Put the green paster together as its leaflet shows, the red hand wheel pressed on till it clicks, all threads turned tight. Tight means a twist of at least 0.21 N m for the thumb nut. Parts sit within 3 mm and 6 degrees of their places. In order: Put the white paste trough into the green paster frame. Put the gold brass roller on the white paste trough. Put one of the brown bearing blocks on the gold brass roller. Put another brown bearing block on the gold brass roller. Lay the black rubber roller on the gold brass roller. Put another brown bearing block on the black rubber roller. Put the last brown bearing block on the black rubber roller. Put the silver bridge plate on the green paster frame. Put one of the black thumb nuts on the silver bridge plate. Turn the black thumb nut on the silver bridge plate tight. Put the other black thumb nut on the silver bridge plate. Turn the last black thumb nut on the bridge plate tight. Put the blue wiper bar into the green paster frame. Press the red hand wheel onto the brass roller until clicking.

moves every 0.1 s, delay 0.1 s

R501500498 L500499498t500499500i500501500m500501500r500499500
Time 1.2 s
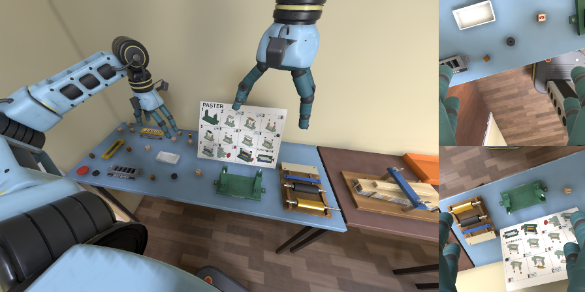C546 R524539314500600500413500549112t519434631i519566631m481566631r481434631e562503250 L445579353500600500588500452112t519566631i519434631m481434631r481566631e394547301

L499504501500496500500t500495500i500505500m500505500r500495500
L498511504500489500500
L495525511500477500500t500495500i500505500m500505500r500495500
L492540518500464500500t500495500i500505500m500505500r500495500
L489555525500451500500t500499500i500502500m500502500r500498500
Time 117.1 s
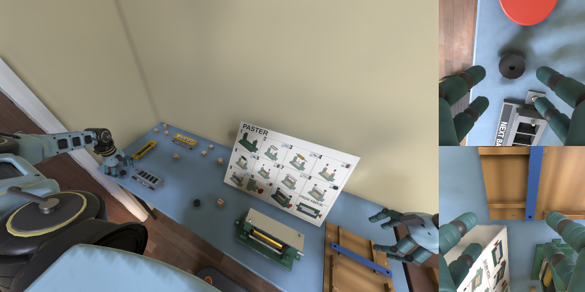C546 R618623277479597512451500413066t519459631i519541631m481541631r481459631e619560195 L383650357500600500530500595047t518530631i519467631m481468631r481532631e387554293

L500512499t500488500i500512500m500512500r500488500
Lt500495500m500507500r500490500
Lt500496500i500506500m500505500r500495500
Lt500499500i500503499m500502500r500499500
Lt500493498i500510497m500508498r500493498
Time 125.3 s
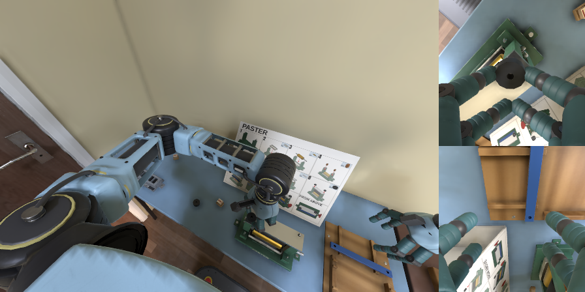C546 R617623277479597512451500413066t519459631i519541631m481541631r481459631e619560195 L527619292500600500473500596022t518518630i519479631m481494626r481506627e459567327

L498499500
hold
hold
hold
hold
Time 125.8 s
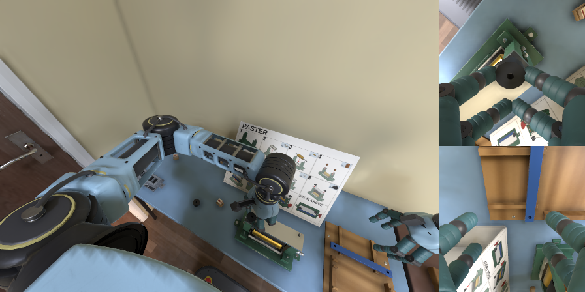C546 R617623277479597512451500413066t519459631i519541631m481541631r481459631e619560195 L527619292500600500473500596022t518517630i519479631m481494626r481506627e459567327

L499499500
L499493500501500499500
L499488500
L499488500
hold
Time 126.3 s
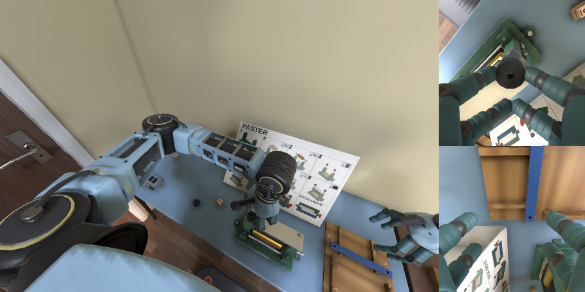C546 R617623277479597512451500413066t519459631i519541631m481541631r481459631e619560195 L527617292501600501473500596022t518518630i519479631m481494626r481506627e459566327

hold
hold
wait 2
L498502499
L498504499
L498506499
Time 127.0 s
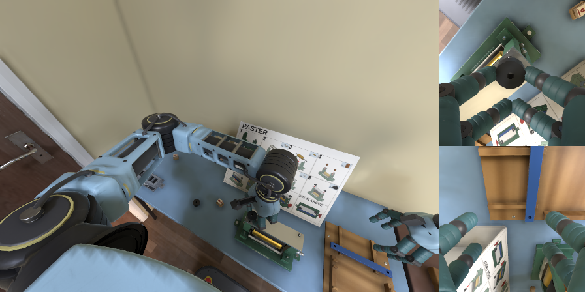C546 R617623277479597512451500413066t519459631i519541631m481541631r481459631e619560195 L527616292501600501473500596022t518518630i519479631m481494626r481506627e459566327

L499507499
L499508499
L499508499
L498508499
L498507500
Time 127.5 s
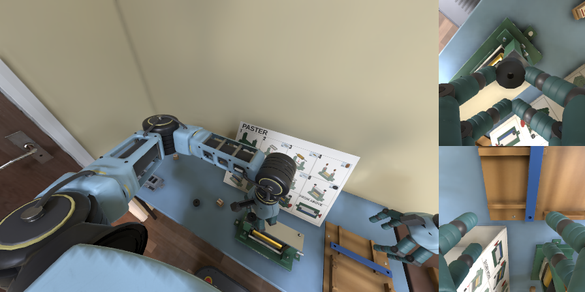C546 R617623277479597512451500413066t519459631i519541631m481541631r481459631e619560195 L527619292501600501473500596022t518518630i519479631m481494626r481506627e459567327

L499499500
L498499500
hold
hold
hold
